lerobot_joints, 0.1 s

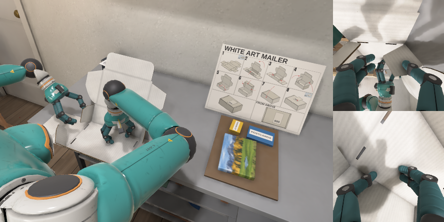R joints 68 30 -64 88 -114 87 113, 455 -35 819, 3 5 -100, -71 70 2, 48, tips 0 -34 144, 12 30 146, -12 32 146. L joints 43 54 -37 95 -80 68 31, 453 143 871, 0 -70 -72, 100 0 -1, 60, tips 0 39 145, 12 -38 147, -12 -37 147. Torso joints 485. Base. Camera -47 -401 1503, 71 24 -67, 37 -93 5
{"right_j1.pos": 68.2, "right_j2.pos": 29.7, "right_j3.pos": -63.6, "right_j4.pos": 88.2, "right_j5.pos": -113.8, "right_j6.pos": 87.1, "right_j7.pos": 112.6, "right_grip.pos": 38, "right_thumb_x.pos": 0.0, "right_thumb_y.pos": -34.3, "right_thumb_z.pos": 144.4, "right_index_x.pos": 11.5, "right_index_y.pos": 29.5, "right_index_z.pos": 145.6, "right_middle_x.pos": -11.5, "right_middle_y.pos": 32.4, "right_middle_z.pos": 146.3, "left_j1.pos": 42.8, "left_j2.pos": 53.6, "left_j3.pos": -36.9, "left_j4.pos": 94.5, "left_j5.pos": -79.9, "left_j6.pos": 67.7, "left_j7.pos": 30.7, "left_grip.pos": 48, "left_thumb_x.pos": 0.0, "left_thumb_y.pos": 39.5, "left_thumb_z.pos": 145.2, "left_index_x.pos": 11.5, "left_index_y.pos": -37.7, "left_index_z.pos": 146.9, "left_middle_x.pos": -11.5, "left_middle_y.pos": -37.5, "left_middle_z.pos": 146.8, "t1.pos": 484.7, "forward.pos": 0.0, "left.pos": 0.0, "turn_left.pos": 0.0}

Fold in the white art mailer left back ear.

{"right_j1.pos": 67.2, "right_j2.pos": 29.7, "right_j3.pos": -63.6, "right_j4.pos": 87.6, "right_j5.pos": -113.3, "right_j6.pos": 86.2, "right_j7.pos": 111.8, "right_grip.pos": 38, "right_thumb_x.pos": 0.0, "right_thumb_y.pos": -32.7, "right_thumb_z.pos": 145.2, "right_index_x.pos": 11.5, "right_index_y.pos": 31.5, "right_index_z.pos": 146.6, "right_middle_x.pos": -11.5, "right_middle_y.pos": 31.9, "right_middle_z.pos": 146.2, "left_j1.pos": 43.0, "left_j2.pos": 52.5, "left_j3.pos": -37.4, "left_j4.pos": 97.3, "left_j5.pos": -82.0, "left_j6.pos": 66.6, "left_j7.pos": 34.2, "left_grip.pos": 47, "left_thumb_x.pos": 0.0, "left_thumb_y.pos": 38.8, "left_thumb_z.pos": 145.7, "left_index_x.pos": 11.5, "left_index_y.pos": -37.6, "left_index_z.pos": 147.0, "left_middle_x.pos": -11.5, "left_middle_y.pos": -37.8, "left_middle_z.pos": 146.9, "t1.pos": 483.5, "forward.pos": 0.0, "left.pos": 0.1, "turn_left.pos": 0.0}
